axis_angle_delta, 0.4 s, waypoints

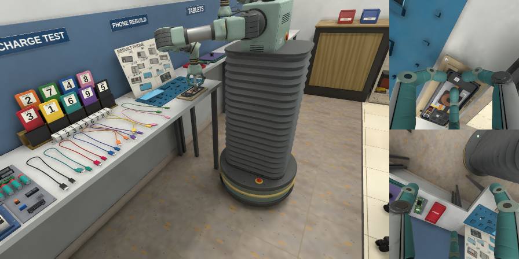R 380 -247 1081, 0 0 -100, 0 100 0, 142, tips 0 -82 147, 71 41 147, -71 41 147. L 388 152 818, 5 -5 -100, -49 -87 2, 31, tips 0 24 133, 20 -12 132, -20 -11 133. Base. Camera -327 1200 1310, 49 -68 -54, -84 -54 -8

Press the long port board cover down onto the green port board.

right position: 0.0 0.0 0.0
left position: 0.0 0.0 0.9; rotation: 0.64 0.77 0.00 2.0; gripper: 3.3; thumb: 0.0 0.0 0.0; index: 0.1 0.0 0.0; middle: 0.0 0.0 0.0
